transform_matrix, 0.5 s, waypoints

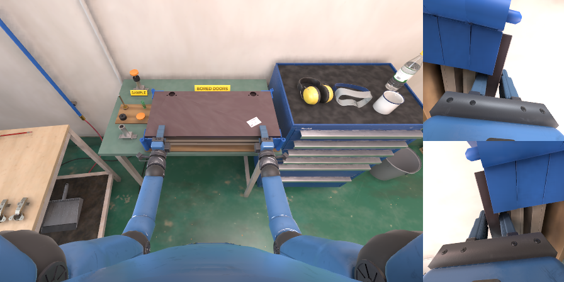R 650 -239 944, 100 1 -2, -2 0 -100, 28. L 651 230 944, 100 0 -2, 2 0 100, 29. Base. Head 0 57. Camera 105 0 1703, 54 0 -84, 0 -100 0
right matrix: 0.006 -0.019 1.000 0.650 -1.000 -0.003 0.006 -0.239 0.002 -1.000 -0.019 0.944; gripper: 0.028
left matrix: 0.003 0.019 1.000 0.651 1.000 0.002 -0.003 0.230 -0.002 1.000 -0.019 0.944; gripper: 0.029
base: 0.000 0.000 0.000
head: 0.000 0.998

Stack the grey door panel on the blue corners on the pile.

right matrix: 0.005 -0.025 1.000 0.622 -1.000 -0.004 0.005 -0.239 0.004 -1.000 -0.025 0.939
left matrix: 0.002 0.025 1.000 0.623 1.000 0.007 -0.002 0.230 -0.007 1.000 -0.025 0.941; gripper: 0.028
base: 0.000 0.000 -0.001
